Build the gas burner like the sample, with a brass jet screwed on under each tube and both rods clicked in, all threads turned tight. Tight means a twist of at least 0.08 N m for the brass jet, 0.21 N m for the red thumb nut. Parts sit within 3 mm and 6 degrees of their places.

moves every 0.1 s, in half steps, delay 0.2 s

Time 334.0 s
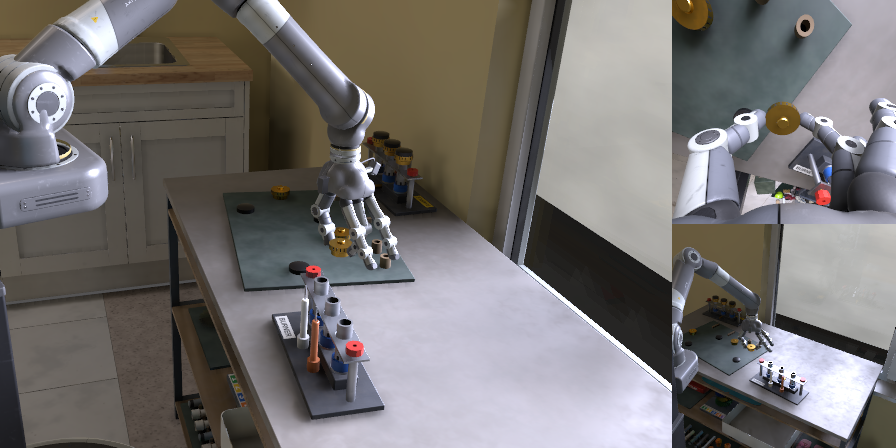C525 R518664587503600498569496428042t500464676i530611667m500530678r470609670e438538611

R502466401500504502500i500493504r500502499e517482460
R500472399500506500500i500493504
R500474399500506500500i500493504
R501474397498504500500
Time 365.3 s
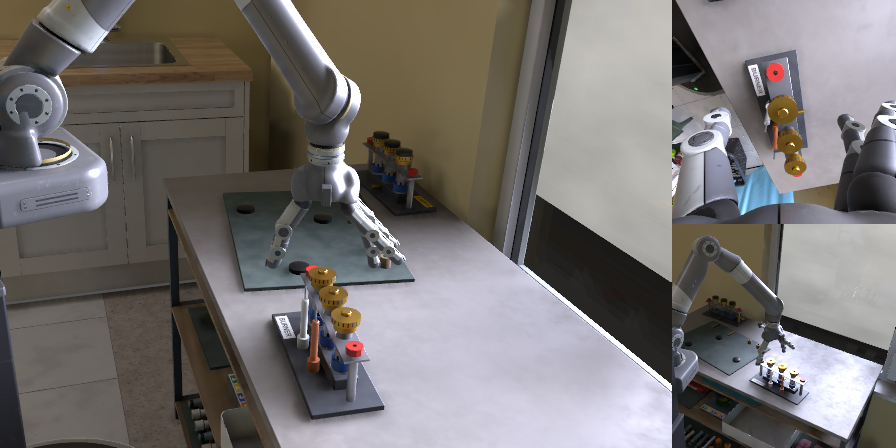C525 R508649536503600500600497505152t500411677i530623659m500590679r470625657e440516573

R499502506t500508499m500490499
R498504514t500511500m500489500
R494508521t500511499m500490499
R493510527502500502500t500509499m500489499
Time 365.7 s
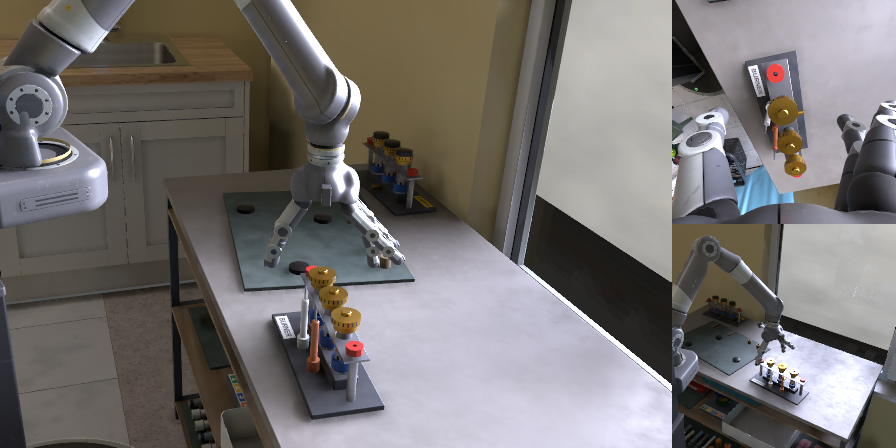C525 R508650537503600500600497505143t500415677i530622660m500581679r470625657e440516574

R493514533t500508500m500489500
R494516539t500507500m500488500
R493516543t500506500m500488500
R491516545t500507500m500488500
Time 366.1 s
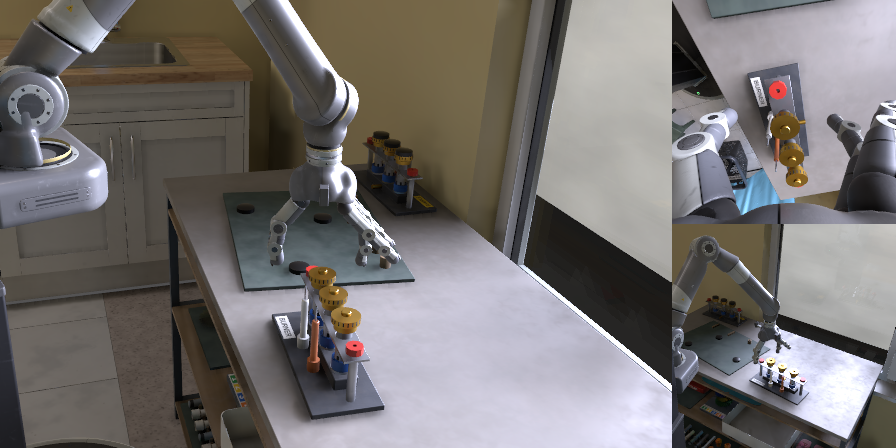C525 R507653545502600500600498505120t500425676i530622660m500569678r470625657e440517577

R490518547t500507500m500488500
R490518547t500508500m500488500
R490516547t500509500m500488499
R493516545t500509500m500488494
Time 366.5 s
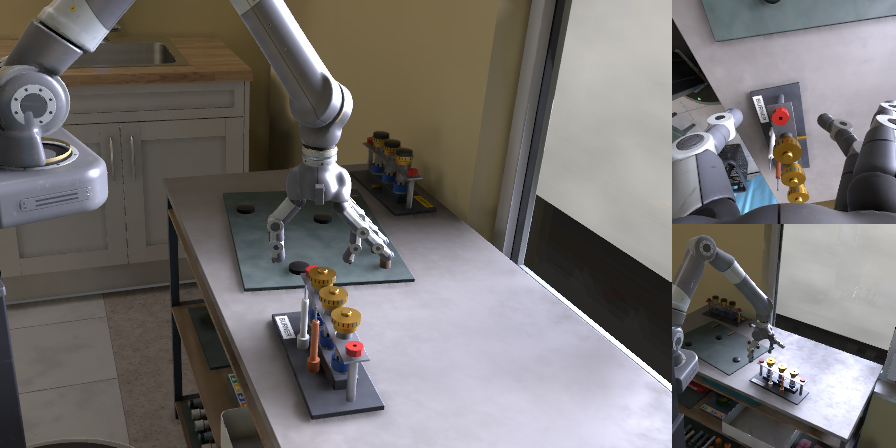C525 R505656555502600500600498505099t500432676i530622660m500554678r470625657e438518582

R492518547t500510499m500488488
R490518547500500502500t500510499m500494492
R491518545t500510500m500496493
R490518547t500509499m500497494
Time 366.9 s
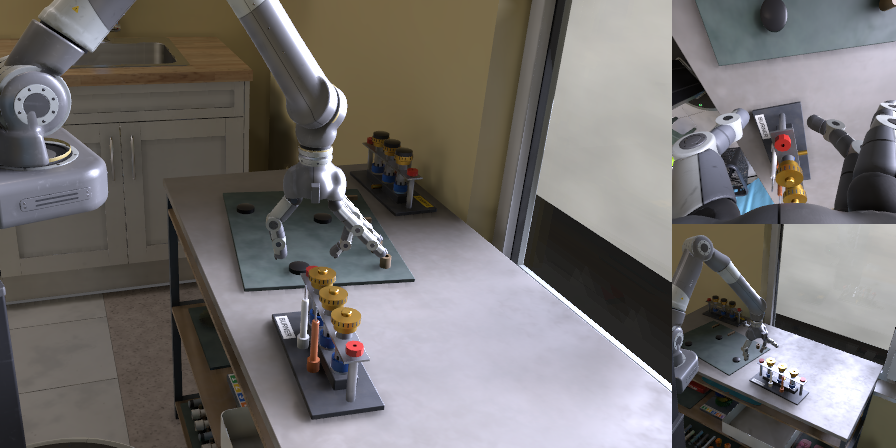C525 R503660565502600500600498505073t500443676i530622660m500539668r470625657e437519587

R490518547t500512492e493510529
R490518547t500512488
R491518545t500511489
R493518545t500508499i500501499m500492497r500498501
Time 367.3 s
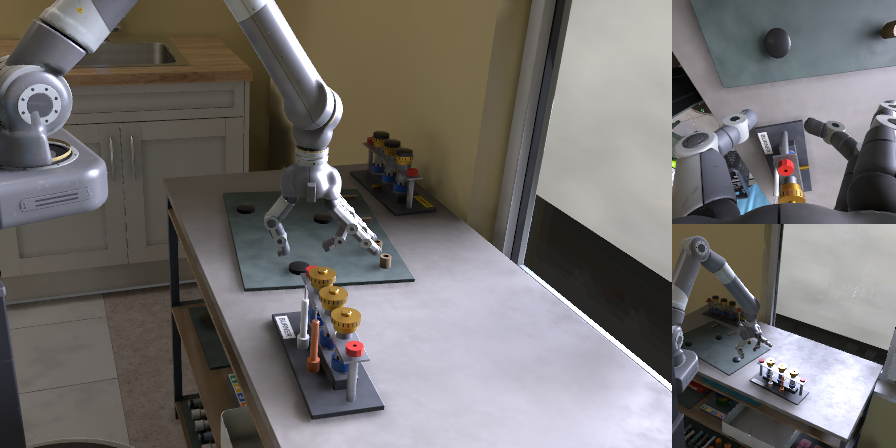C525 R501664576501600500600499505057t500456670i530622660m500536663r470625657e436521593

R492518547t500498501i500503497m500500499r500500499
R490518547t500500496m500501500r500501499
R490518547t500498496i500505496
R493516545t500501494
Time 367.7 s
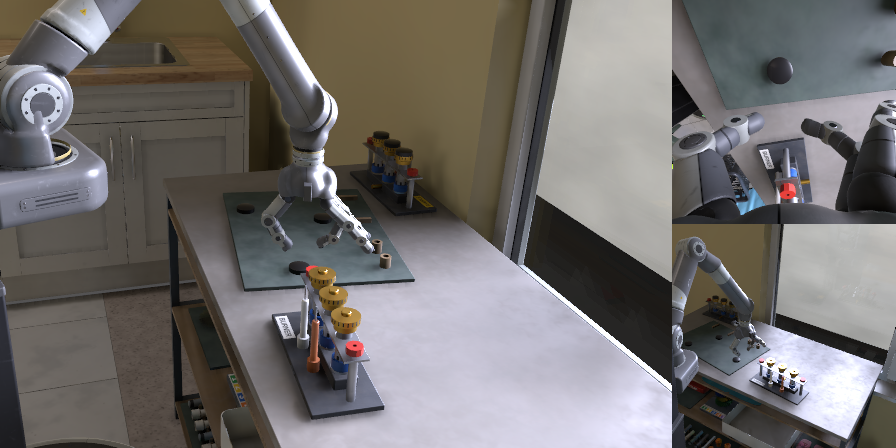C525 R499668586501600500600499505050t500461666i530621660m500534661r470624657e435524598

R493518543
R492522537i500501499
R494524525
R498526510
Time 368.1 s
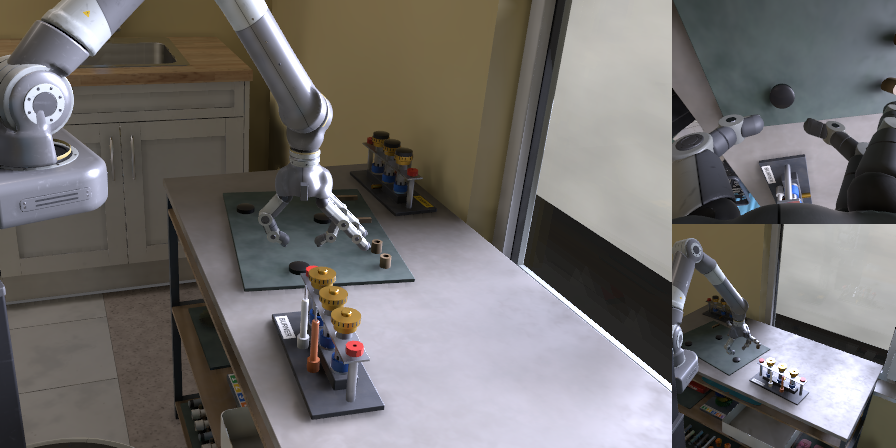C525 R497673595501600500600499505050t500462660i530625656m500535662r470625657e434527603

R500524502
R500518500
R500510500
hold
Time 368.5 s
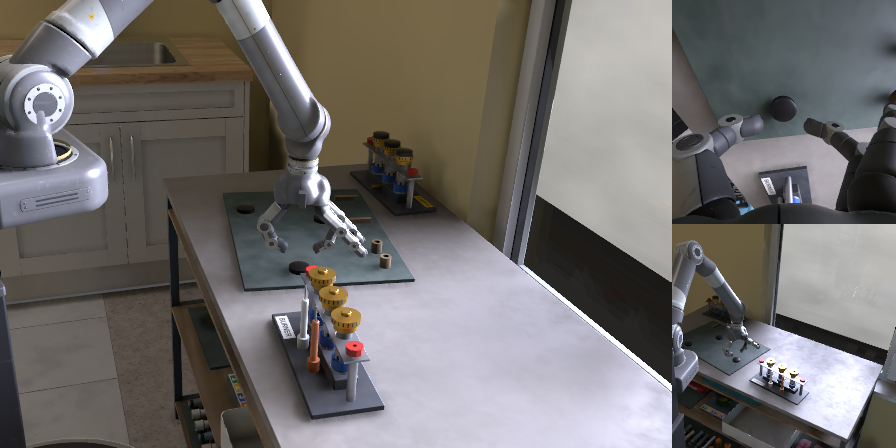C525 R497678597501600500600499505050t500462660i530625657m500535662r470625657e437530604

hold
R500516500
R500530500
R500534500
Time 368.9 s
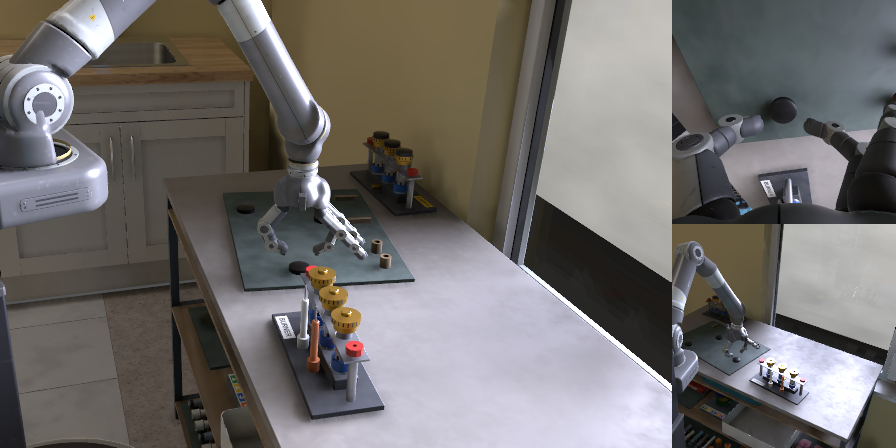C525 R497680597502600500600498505050t500462660i530625657m500535662r470625657e438531605

R500528498
R500520498
R500514500
hold
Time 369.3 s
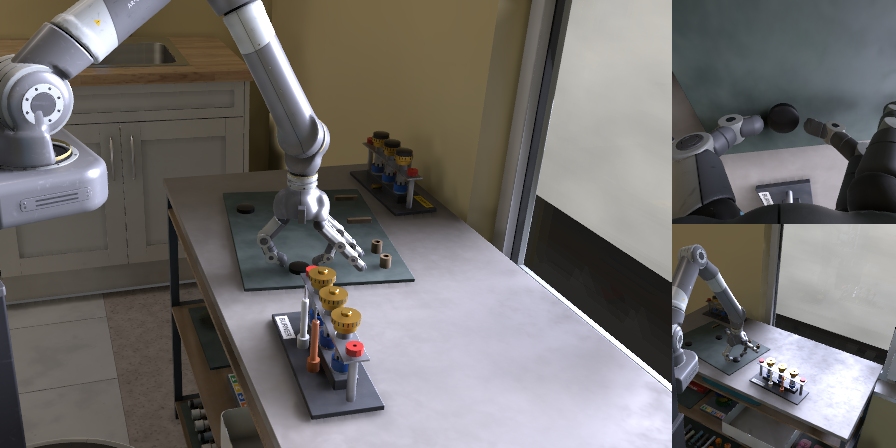C525 R497686597501600500600499505050t500462660i530625657m500535662r470625657e441535605

hold
hold
R500500500t500505498m500495498
hold
hold
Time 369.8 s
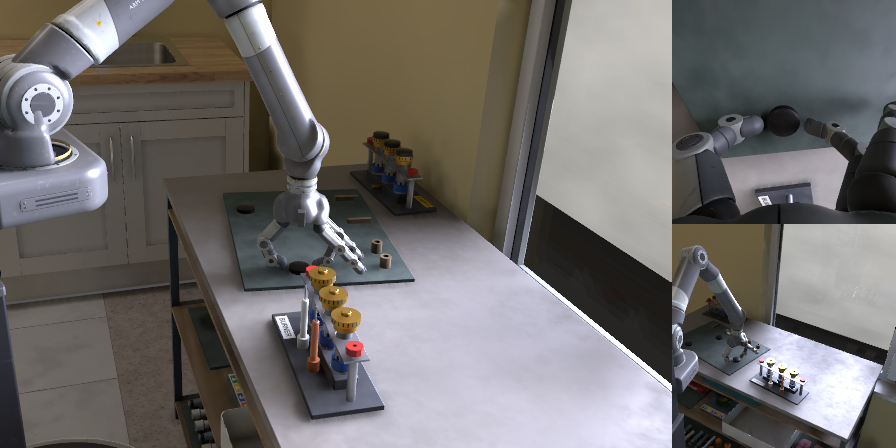C525 R497687597502600500600498505050t500462660i530625657m500535662r470625657e442535605

Rm500495499
Rm500495500
Rt500503500m500495500
Rt500506500m500499500
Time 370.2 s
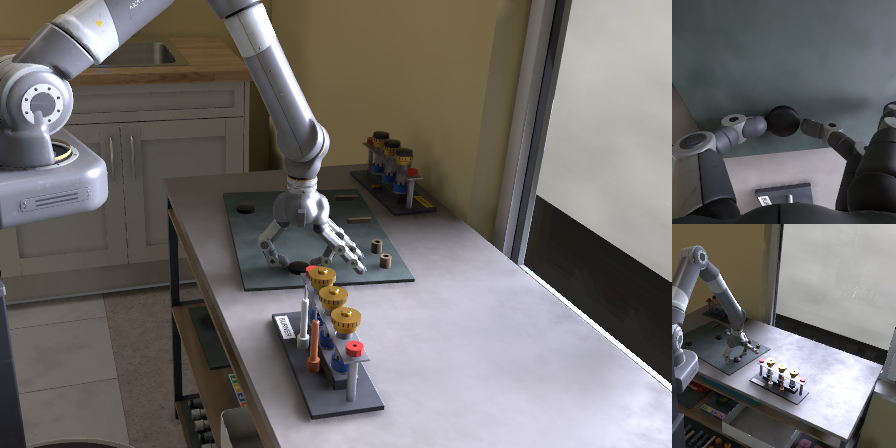C525 R497687597502600500600498505040t500467658i530625657m500530660r470625657e442535605

Rt500501500
Rt500502499i500498502m500496498r500498502
Rt500502499i500495505m500493498r500495505
R500488500i500493506r500493506e491494505
R500466500i500494505r500494505e479480505
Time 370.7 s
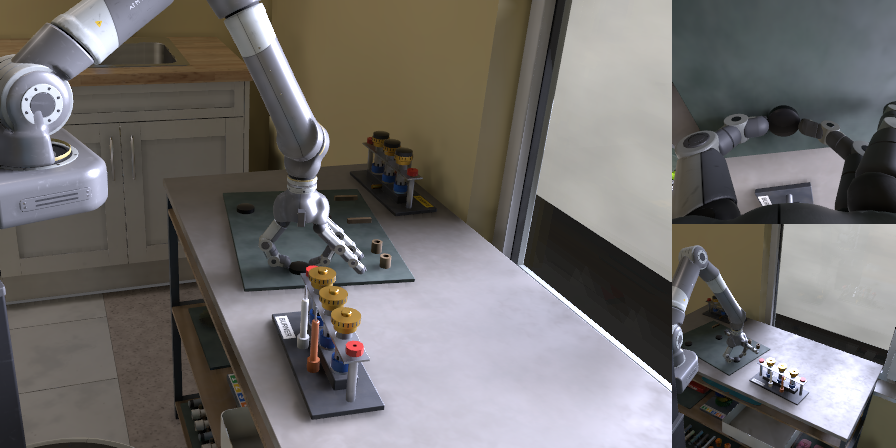C525 R497687597502600500600498505036t500468658i530624657m500528660r470624657e442535605

R500438498t500504499i500494504m500494498r500494504e466462496
R501414494t500505498i500493505m500493497r500493505e455450489
R504406476500500500500i500492506m500492497r500492506e455446478
R509412455t500506498i500492505m500491497r500492505
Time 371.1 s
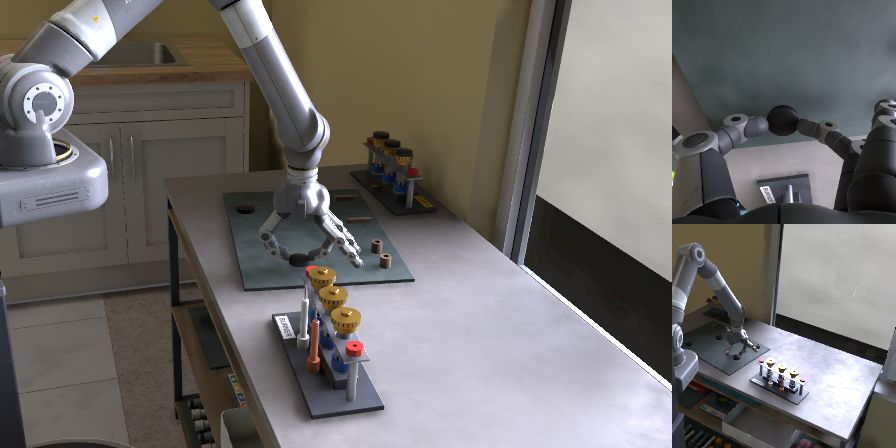C525 R497677596502600500600498505035t500468658i530616664m500527660r470616664e435528604

R517430432i500492505r500492505
R520450414i500492505r500492505
R522464404i500492505m500491496r500492505
R522470402i500492504r500492504
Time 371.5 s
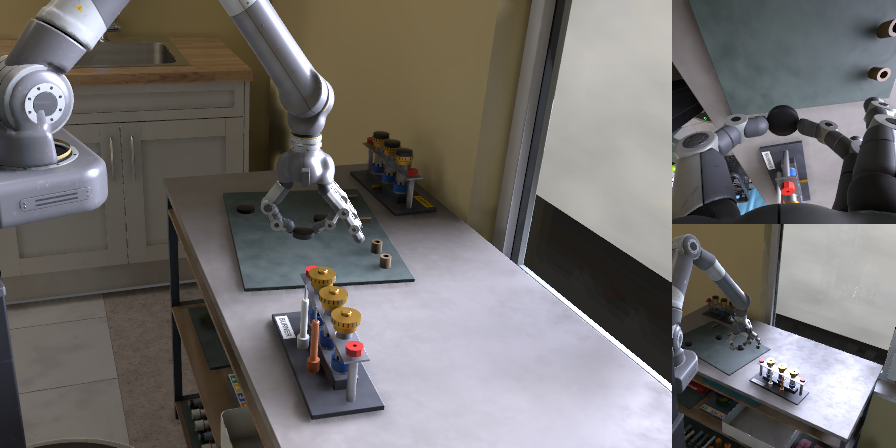C525 R499660585502600500600498505035t500468658i530607670m500527661r470607670e431519595

R522474400
R524474401
R524474401i500496501r500496501
R522474400e523502461
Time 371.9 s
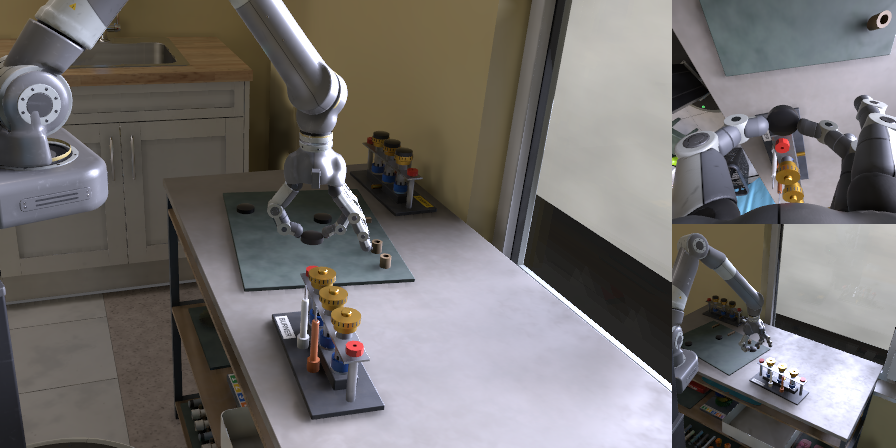C525 R504653563502600501600498505035t500468658i530598675m500527661r470598675e435516584

R522474400e522504463
R522476402
R522474400
R522474400
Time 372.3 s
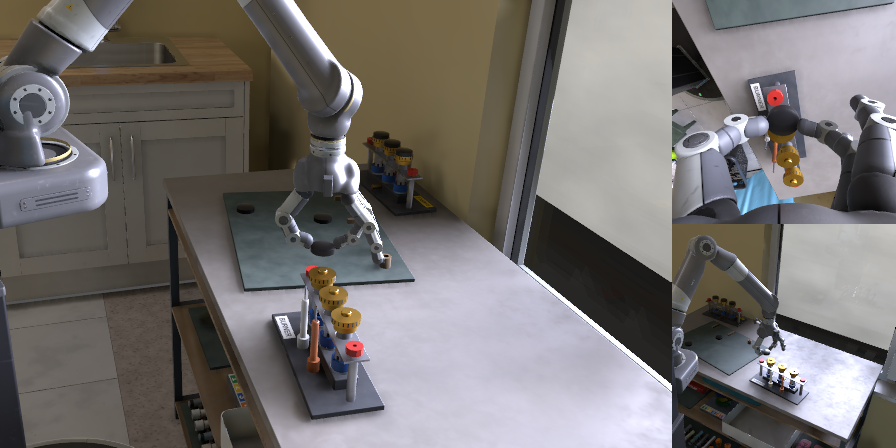C525 R509648541502600501600498505035t500468658i530594676m500527661r470594676e440517575

R522476400
R524478401
R522492404
R521512412
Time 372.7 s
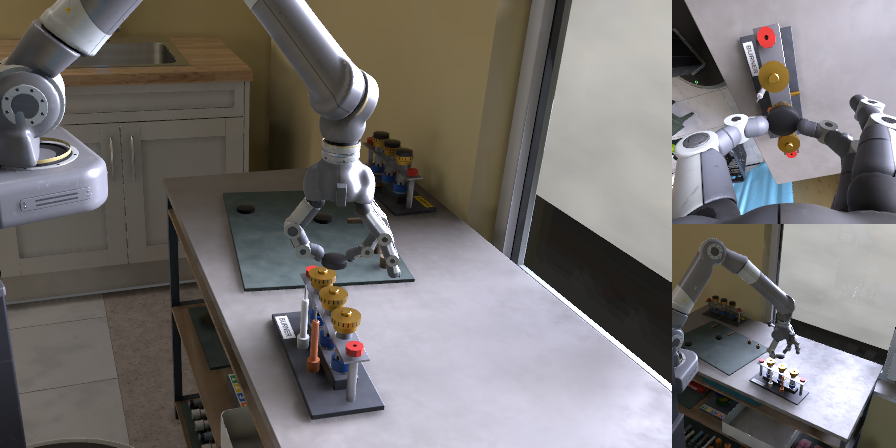C525 R514642519502600501600498505035t500468658i530594676m500527661r470594676e446519564

R514532437
R507542473
R501534496
R500514502
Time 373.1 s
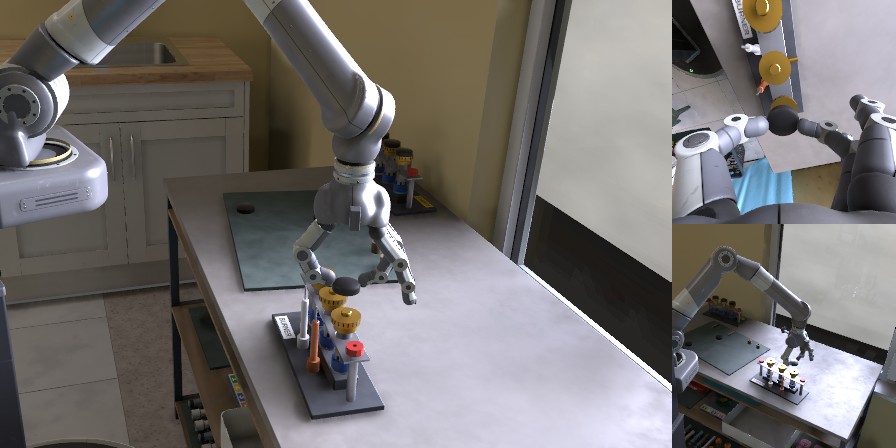C525 R518646503501600501600499505035t500468658i530594676m500527661r470594676e453526555

hold
hold
R500500502
hold
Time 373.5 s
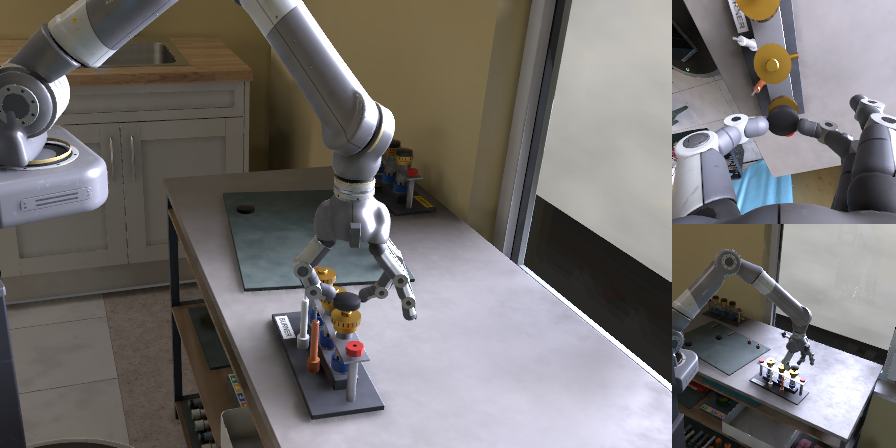C525 R518650502502600500600498505035t500468658i530594676m500527661r470594676e454526555

hold
hold
R500500502
hold
hold
